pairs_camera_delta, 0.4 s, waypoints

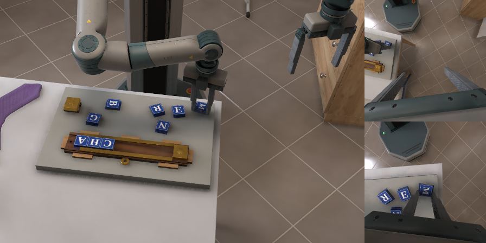R 62 -44 1496, -6 67 74, 95 27 -17, 40. L 369 -158 1273, -6 67 74, 96 -17 23, 128. Base. Camera 1133, 6 -67 -74

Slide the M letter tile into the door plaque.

R: position x=-57 y=-6 z=-35 rotation rx=-0.8 ry=+7.4 rz=+7.4 grip=-10 | L: position x=+0 y=+0 z=+0 rotation rx=+0.0 ry=+0.0 rz=+0.0 | base forward=+0 left=+0 turn_left=+0.0
